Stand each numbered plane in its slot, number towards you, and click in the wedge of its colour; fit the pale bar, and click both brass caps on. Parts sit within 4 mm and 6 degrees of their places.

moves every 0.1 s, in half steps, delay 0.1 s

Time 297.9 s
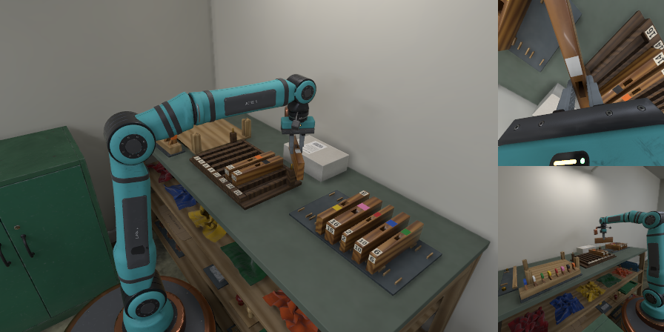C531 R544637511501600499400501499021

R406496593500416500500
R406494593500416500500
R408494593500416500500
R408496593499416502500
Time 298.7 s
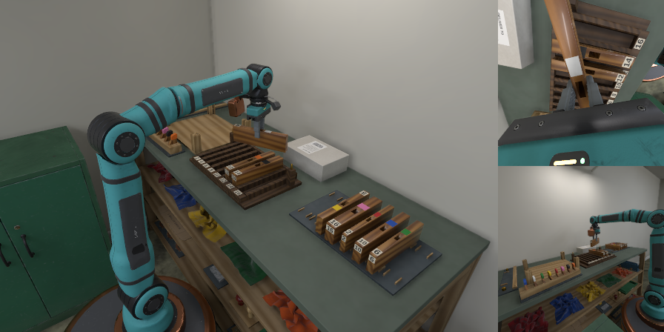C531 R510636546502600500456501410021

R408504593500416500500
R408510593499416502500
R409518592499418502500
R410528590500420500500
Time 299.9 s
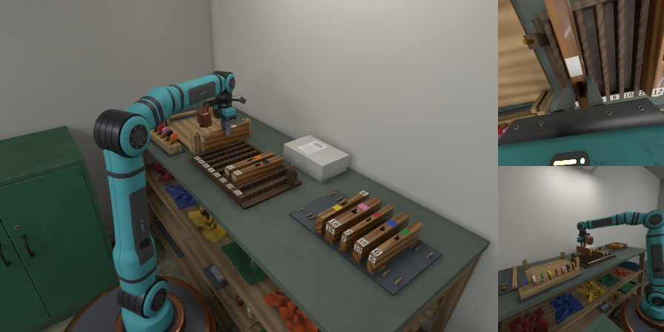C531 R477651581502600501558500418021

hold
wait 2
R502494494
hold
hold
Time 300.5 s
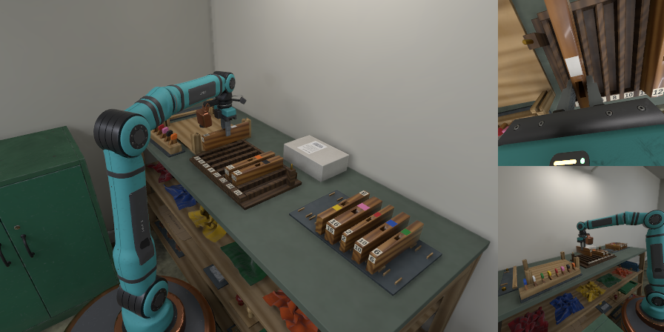C531 R477651581502600501558500418021

hold
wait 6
R499508497499500502500
R498522495
R498542495498500504500
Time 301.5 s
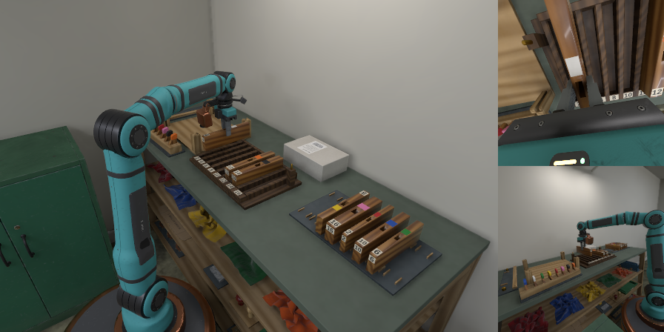C531 R477651581501600501558500418021

R498554495
R499556497
R499552497499500502500
R499542497
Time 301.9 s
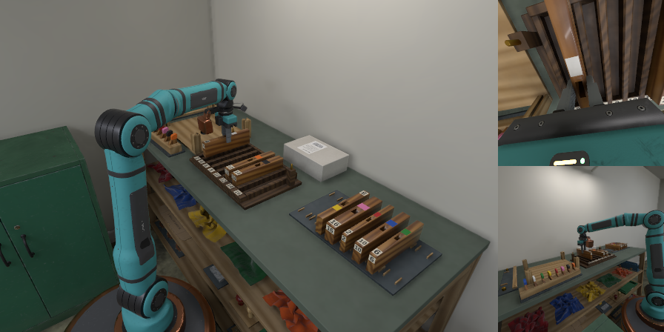C531 R477660580500600500558500418021

R499536497
R499526497
R499518497
hold
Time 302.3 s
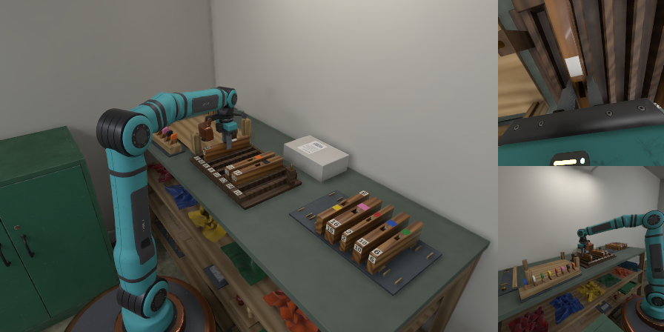C531 R477668580499600500558500418021

hold
R501498498
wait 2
R499498497500500500510
R499498497500500500507
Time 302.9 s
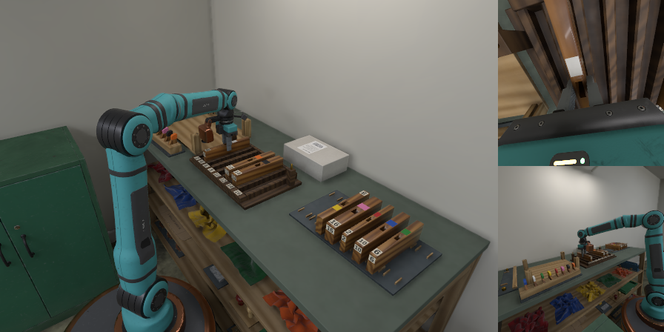C531 R477669580499600500558500418021

hold
hold
R499488497
R499472497
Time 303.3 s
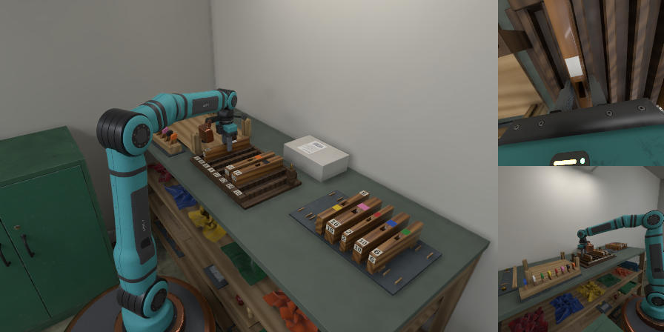C531 R477669580499600500558500418028

R499450497
R499432497
R508430486500508500500
R523440471500522500500
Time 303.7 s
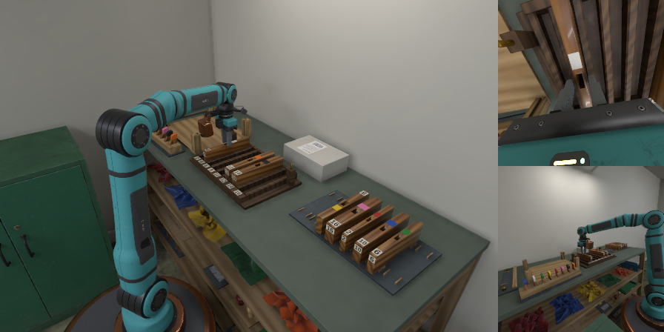C531 R477661580499600500558500418028

R547458446500540500500
R569470425500560500500
R584478410503572499506
R592484402503580499500
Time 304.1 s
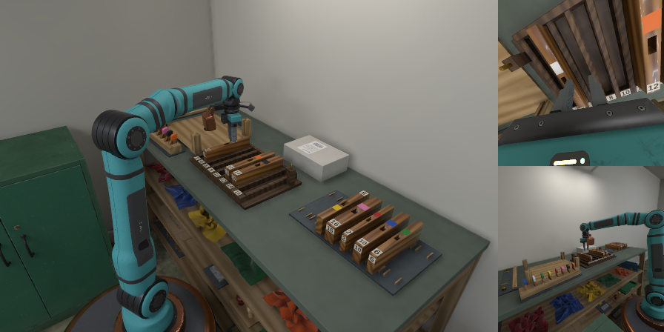C531 R485654571499600500534500406028

R593490398501580498500
R596492397500582500500
R596492397500582500500
R596492397500582500500
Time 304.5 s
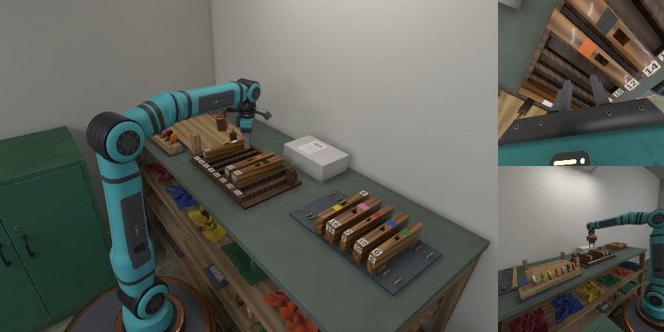C531 R502652554499600501485501401034

R594492397498582499500
R594494397498582499500
R596494397499582497500
R595494399499582497500
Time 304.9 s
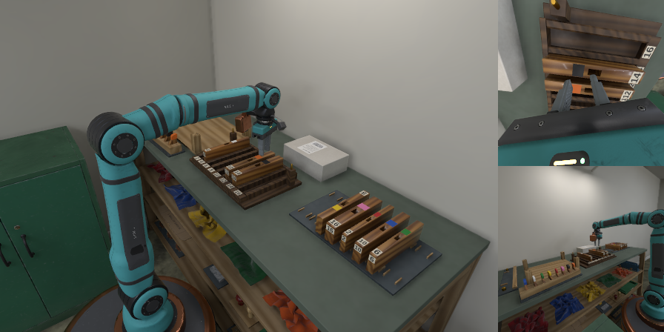C531 R519651536499600502439501421034

R595492399499582497500
R595494399500582500500
R596494397500582500500
R596494397500580500500
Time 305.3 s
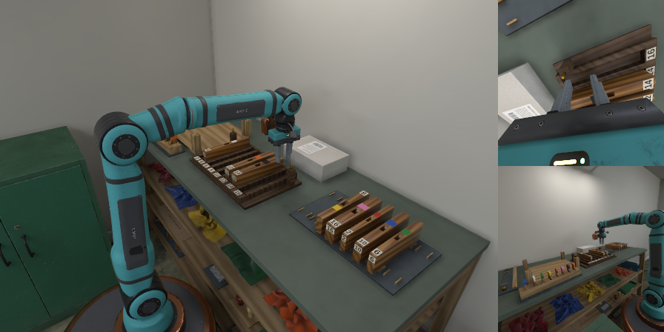C531 R536650518500600502408501460034

R593492398498580499500
R593494398498582499500
R595496399498582499500
R595498399498582499500
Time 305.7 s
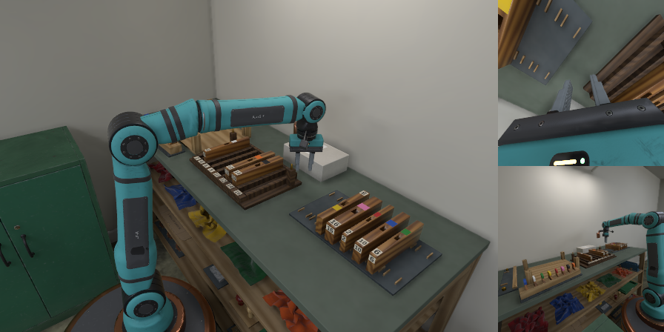C531 R553650500500600502400500510034

R595500399498582499500
R595504399498582499500
R591510404498578499500
R586520411498572499500
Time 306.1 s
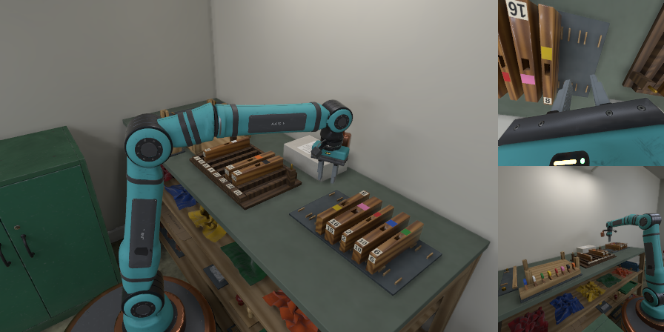C531 R570650483500600501418500557034

R567526429498558499500
R546530452499540497500
R524524475499520497500
R508514492500508500500
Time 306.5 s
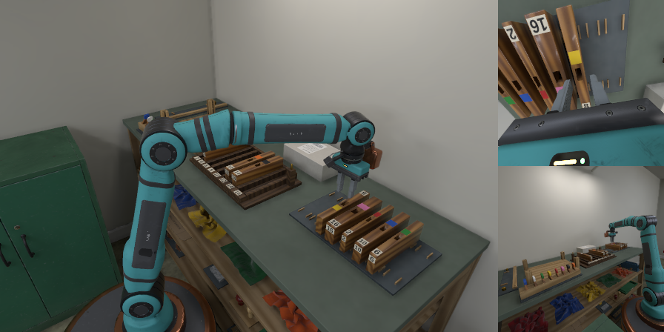C531 R581655471501600501441500581034

R501504498500502500500
hold
R497496501
hold
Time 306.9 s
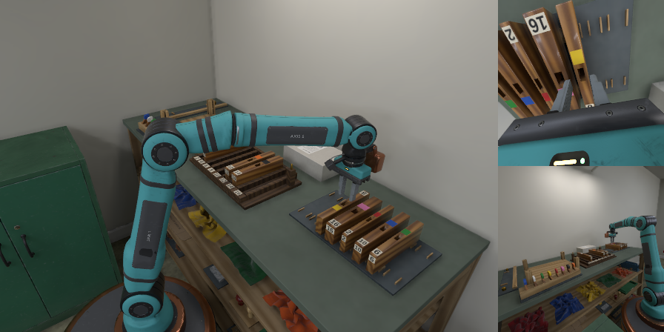C531 R582656470501600501443500582034

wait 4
R497498503
R494498504
hold
hold
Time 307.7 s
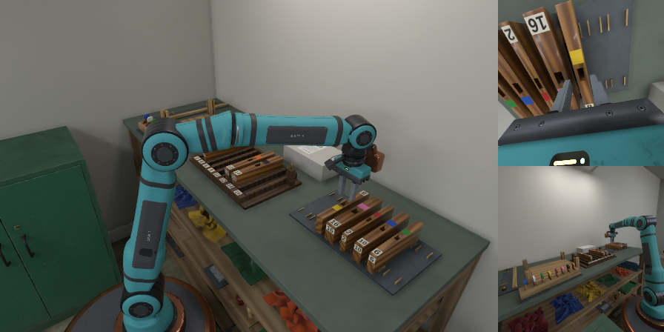C531 R582656470501600501443500582034

hold
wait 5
R499518502
R499540502497500501500
R500558500
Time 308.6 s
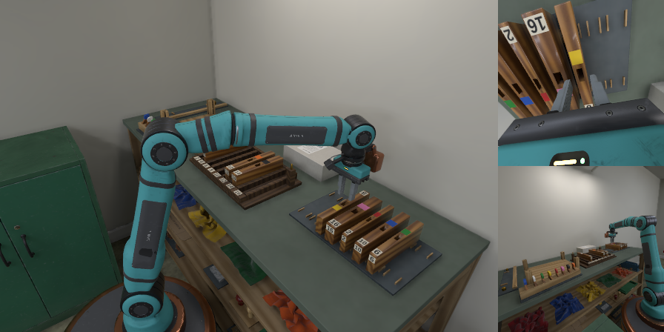C531 R582657470501600501443500582034

R500558500
R497548501
R497536501
R497520501
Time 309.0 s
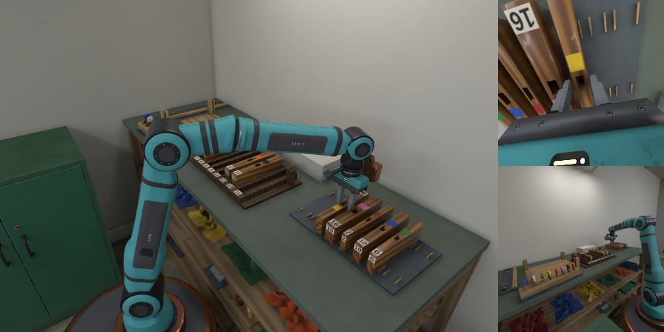C531 R582667470500600500443500582034

hold
hold
R497498501500500500466
hold
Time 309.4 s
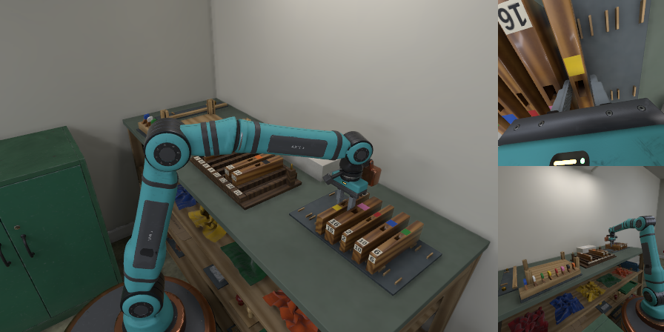C531 R582670470500600500443500582034

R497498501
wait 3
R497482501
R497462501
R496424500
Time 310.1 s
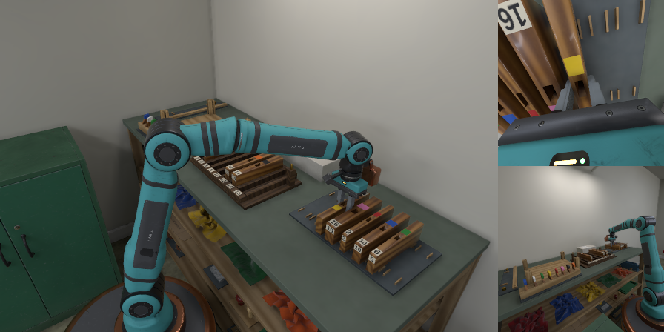C531 R582670471500600500442500582026

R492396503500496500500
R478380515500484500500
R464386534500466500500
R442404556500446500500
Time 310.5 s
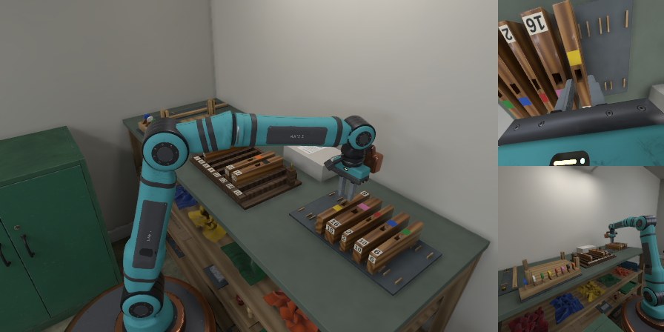C531 R581655471500600500440500580021

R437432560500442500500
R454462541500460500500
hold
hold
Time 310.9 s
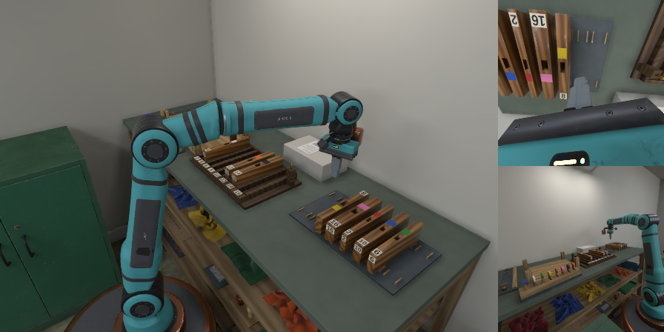C531 R572641480501600500419501558000

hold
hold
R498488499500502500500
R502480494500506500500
